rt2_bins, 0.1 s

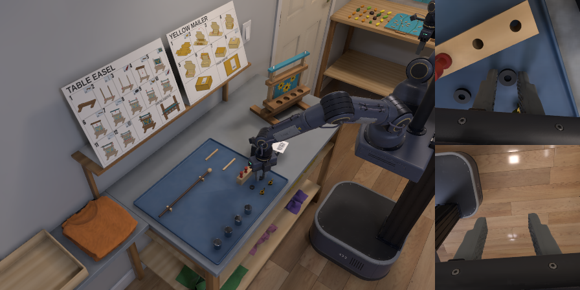R 126 -474 284, 0 0 -100, 0 -100 0, 50. L 410 535 17, 0 0 -100, -50 -86 0, 24. Base. Camera -62 1449 1159, 45 -58 -69, -79 -61 0

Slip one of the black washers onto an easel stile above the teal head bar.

0 128 128 128 128 128 128 140 128 128 128 128 128 128 255 128 128 128
